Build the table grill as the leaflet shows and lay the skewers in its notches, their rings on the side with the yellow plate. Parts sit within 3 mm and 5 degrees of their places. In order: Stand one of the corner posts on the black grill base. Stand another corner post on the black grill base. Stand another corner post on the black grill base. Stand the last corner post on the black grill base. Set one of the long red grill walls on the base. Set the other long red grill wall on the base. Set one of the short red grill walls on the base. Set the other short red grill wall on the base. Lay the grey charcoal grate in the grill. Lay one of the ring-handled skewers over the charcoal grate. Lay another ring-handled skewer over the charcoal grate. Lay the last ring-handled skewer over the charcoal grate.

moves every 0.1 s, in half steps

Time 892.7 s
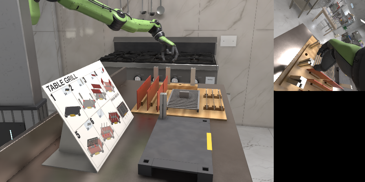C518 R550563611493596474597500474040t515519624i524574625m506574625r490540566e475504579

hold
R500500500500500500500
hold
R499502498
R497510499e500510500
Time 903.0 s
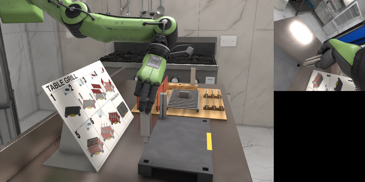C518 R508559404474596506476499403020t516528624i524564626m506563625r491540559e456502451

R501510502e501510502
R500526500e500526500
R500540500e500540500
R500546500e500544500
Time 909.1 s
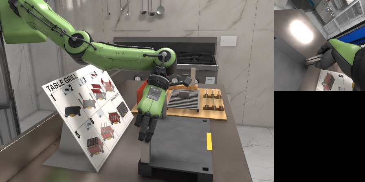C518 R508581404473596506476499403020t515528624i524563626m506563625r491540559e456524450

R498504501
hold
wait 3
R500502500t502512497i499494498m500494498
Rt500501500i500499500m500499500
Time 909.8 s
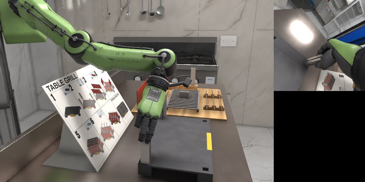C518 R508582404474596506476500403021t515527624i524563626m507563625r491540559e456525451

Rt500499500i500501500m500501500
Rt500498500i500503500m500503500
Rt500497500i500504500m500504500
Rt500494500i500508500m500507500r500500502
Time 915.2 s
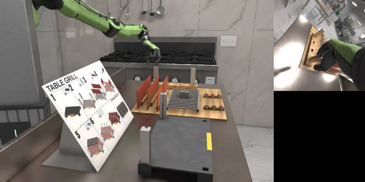C518 R526571629487596476585499448040t515519625i524574626m507574625r491540565e466514594

hold
hold
hold
hold
hold
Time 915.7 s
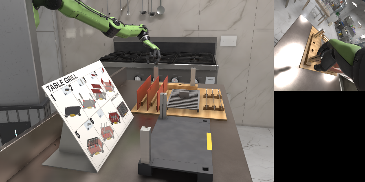C518 R526570629487596476586499448040t515519625i524574626m507574625r491540565e466514594

R509484477486484507500
R522468453473470513500
R528460441465464516500
R523464447468464516500
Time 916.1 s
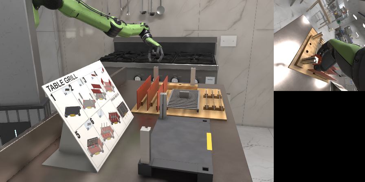C518 R530565621485590459593499464040t515519625i524574626m507574625r491540565e470514589

R514476467478476510500
R504490488491490504500
R499498498
hold
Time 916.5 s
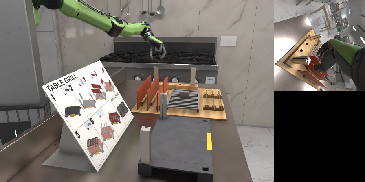C518 R532562616487585448597500475040t515519625i524574626m507574625r491540565e471513587

hold
hold
R499508498e500510500
R500524500e500526500
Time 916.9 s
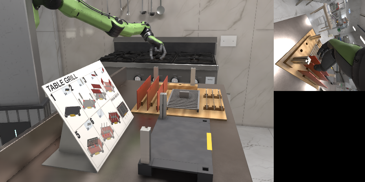C518 R532562616486585449597500474040t515519625i524574626m507574625r491540565e471514587

R500542500e500540500
R500552500e498546501
R500552500e498546501
R498548501e498546501
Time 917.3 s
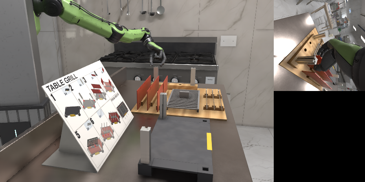C518 R532573616486585449597500474040t515519625i524574626m507574625r491540565e471523587

R498544501e500544500
R498538501e500542500
R500524500e503534501
hold
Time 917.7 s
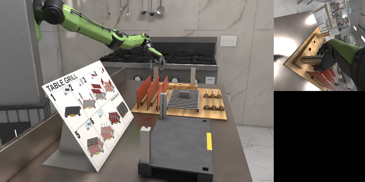C518 R531580616486585449597500474040t515519625i524574626m507574625r491540565e471532587

hold
hold
hold
hold
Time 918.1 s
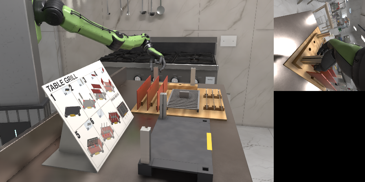C518 R532580616486585449597500474040t515519625i524574626m507574625r491540565e471532587

Rt500506500i500494500m500495500
hold
Rt500506500i500494500m500495500
Rt500505500i500494500m500495500
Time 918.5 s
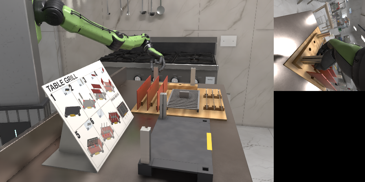C518 R532580616486585448597500474028t515525625i524568626m507569625r491540565e471532587

Rt500505500i500494500m500495500
Rt500505500i500494500m500495500
Rt500500499i499498500m500494500
Rt500504499i499496499m500498499
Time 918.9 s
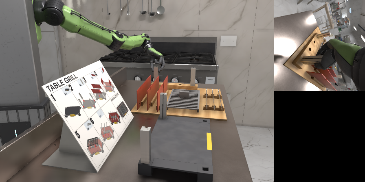C518 R532580616486585449597500474023t515526625i524564626m507564626r491540565e471532587

Rt501512497i499493498m499496498r500500499
Rt501521495i499490497m499494497r500500497
Rt502523493i498489496m499491496
Ri498488496r500500497
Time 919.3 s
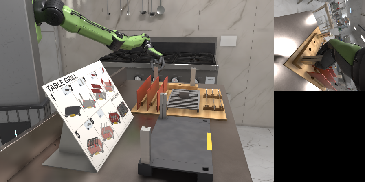C518 R532581616486585448597500474020t515528625i524563626m506564625r491540563e471532587

Rr500500497
hold
Rr500500497
hold
Rr500501497
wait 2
R498498501t503521493i499490497r499501499
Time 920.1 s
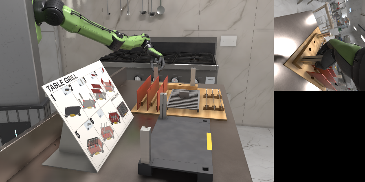C518 R532581616486585448597500474020t515528625i524563626m506564625r491541557e471532587

hold
hold
hold
Rt501521494i498489497
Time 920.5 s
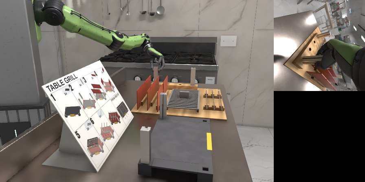C518 R532580616486585449597500474020t516528624i525564626m506564625r490542556e471532587

hold
hold
hold
hold
R500494500
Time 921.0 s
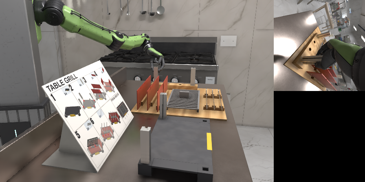C518 R532580616486585449597500474020t515528625i524564626m506564625r490542556e471532587

R500482500e500482500
R499464498e500464500
R499452498e500452500
R497448499e500452500
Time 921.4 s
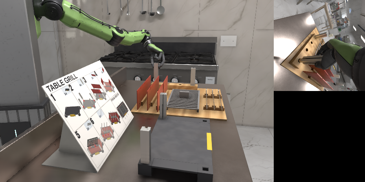C518 R532573616486585449597500474020t515528625i524564626m506564625r490542556e471526587

R497454499e500456500
R500468500e500468500
hold
hold
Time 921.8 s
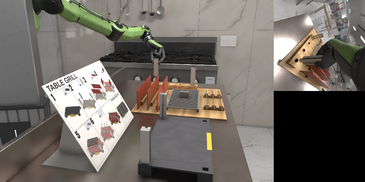C518 R532568616486585449597500474020t515528625i524564626m506564625r490542556e471519587

hold
hold
R512496507501486497500
R526496514500470493500
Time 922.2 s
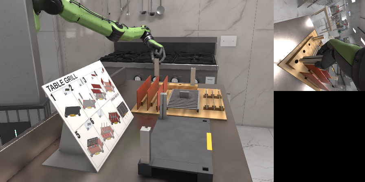C518 R534568617491585448598499481020t515528625i524564626m506564625r490542556e472519586

R540496522498456489500
R548496526498448487500
R552496528497446485500
R549496528496446483500
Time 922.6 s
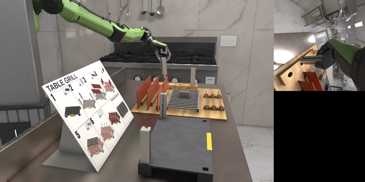C518 R545567622518583448598489517020t515528625i524564626m506564625r490542556e474521580

R546498527497446481500
R545498525496446479500
R543498522496444479500
R540498522499444479500
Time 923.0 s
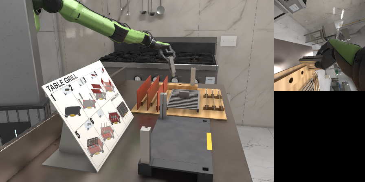C518 R555567628549577459581477554020t515528625i524564626m506564625r490542556e477520571

R535500518498446482500
R532498513497446485500
R528498506497444488500
R524496501496442493500
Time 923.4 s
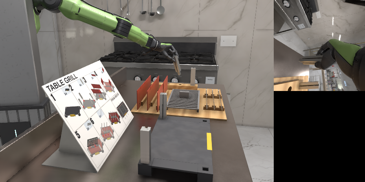C518 R563567631569570481550472582020t515528625i524564626m506564625r490542556e482514561

R519496497494442499500
R514496493491444504500
R505496490487446509500
R498496487484446513500
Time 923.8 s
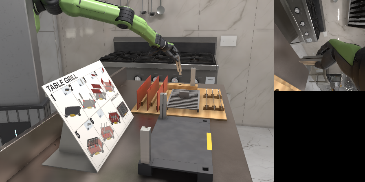C518 R565566631570571502519479596020t515528625i524564626m506564625r490542556e487502556

R491494479483446514500
R486494471481448515500
R479494464481448515500
R471494459481448515500
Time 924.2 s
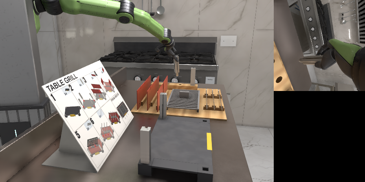C518 R562566625557580518478494597020t515528625i524564626m506564625r490542556e488495557

R468492459484456513500
R470492465488464510500
R480496477493478507500
R491496489
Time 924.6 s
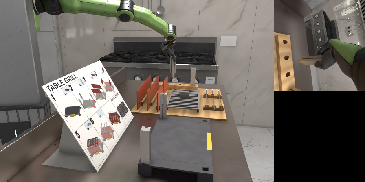C518 R557565619548585524458499591020t515528625i524564626m506564625r490542556e488493557

R496498498
hold
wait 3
B500500494
B500500483
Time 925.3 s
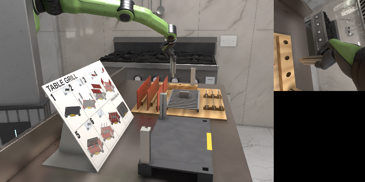C518 R557565618547585523457499590020t515528625i524564626m506564625r490542556e489493557

B500500469
R501498494 B500500456
B500500445
B500500437
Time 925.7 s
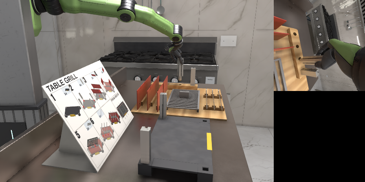C518 R566565594550585518468499595020t515528625i524564626m506564625r490542556e491493542

R499498498 B500500430
R499498498 B500500425
B500500421
R498498497 B500500420
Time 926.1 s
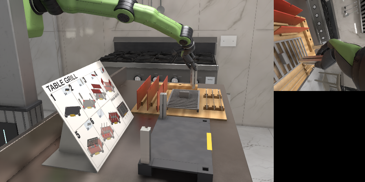C518 R575565549552585507489499599020t515528625i524564626m506564625r490542556e491493514

R499498498 B500500421
B500500424
B500500430
B500500439
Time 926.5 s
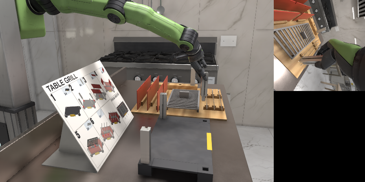C518 R575565502552585495512499599020t515528625i524564626m506564625r490542556e484493487

B500500448
R499498503 B500500459
R501498504 B500500471
B500500484
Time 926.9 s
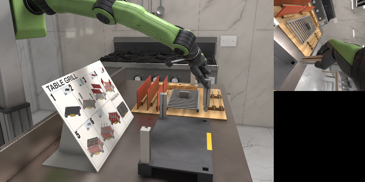C518 R569565475551585489524498597020t515528625i524564626m506564625r490542556e478493472

R500496507
hold
hold
hold
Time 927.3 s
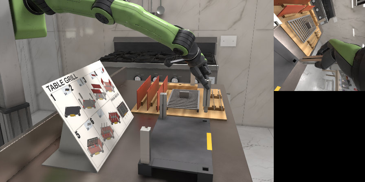C518 R569565474551585488525499597020t515528625i524564626m506564625r490542556e478493471

hold
R499498498
R499500498500502500500
hold
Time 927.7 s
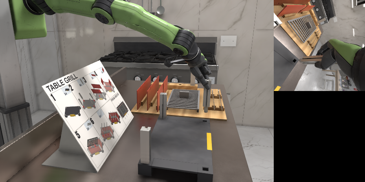C518 R569565474551585488525499597020t515528625i524564626m506564625r490542556e478493471

hold
hold
hold
hold
R497498499
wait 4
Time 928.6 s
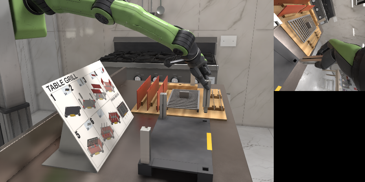C518 R569565474551585488526499597020t515528625i524564626m506564625r490542556e478493471

R498496501498500501500
R498494501
R498494501498500501500
R498496501498500501500
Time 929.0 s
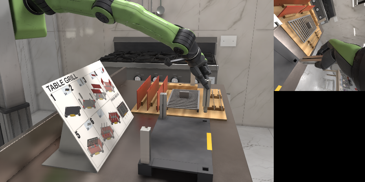C518 R569565474550586487525500597020t515528625i524564626m506564625r490542556e478493471

R498496501498500501500
hold
hold
hold
R500502500
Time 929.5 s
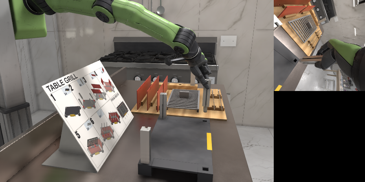C518 R569565474550586487525500597020t515528625i524564626m506564625r490542556e478492471

R500514500e500516500
R498532501e500534500
R500548500e499544498
R502554499e499548498
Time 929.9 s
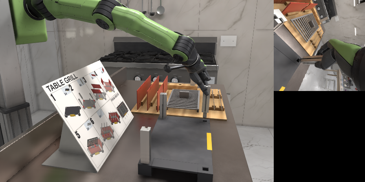C518 R569573474550586486526500597020t515528625i524564626m506564625r490542556e478498471

R500552500e499548498
R501544502e500544500
R500532500e502540503
R502516499e502524503
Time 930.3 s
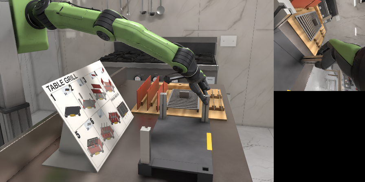C518 R569581474550586487525500597020t515528625i524564626m506564625r490542556e478508471

hold
hold
hold
hold
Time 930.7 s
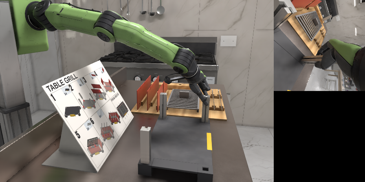C518 R569581474550586487525500597020t515528625i524564626m506564625r490542556e478509471

Rt502518495i499491497m500492497
Rt501508498i499496499m500497499
Rt500499500i500501500m500501500
Rt500498500i500502500m500502500
Rt500497500i500503500m500503500
Rt500497500i500504500m500504500
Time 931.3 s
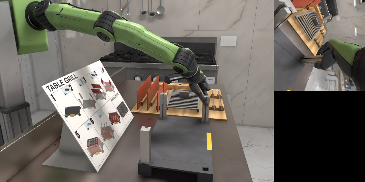C518 R569581474550586487525500597025t516526625i524566626m506566625r490542556e478509471

Rt500492500i500509500m500509500r500499504
Rt500494500m500507500r500499505
Ri499504499m500504500r501498506
Rr500499506
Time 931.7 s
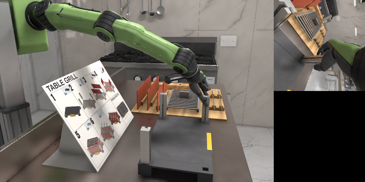C518 R569581474550586487525500597040t515519625i524574626m506574625r490540562e478509471

hold
Rt500500499
hold
hold
Rr500500501
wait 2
R500498500
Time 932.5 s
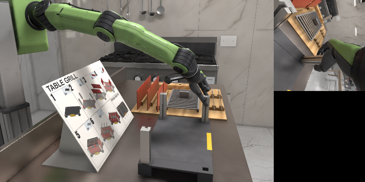C518 R569581474550586487525500597040t515519624i523574625m506574625r490540566e478509471

R500486500e500486500
R498468501e500468500
R498454501e500454500
R497454502e500452500
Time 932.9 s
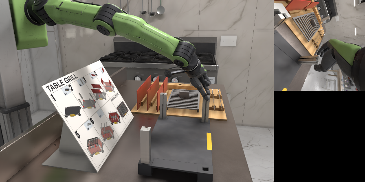C518 R569576474550586487525500597040t515519624i523574625m506574625r490540566e478503471

R498462501e500460500
R500476500e500476500
R500492500
hold
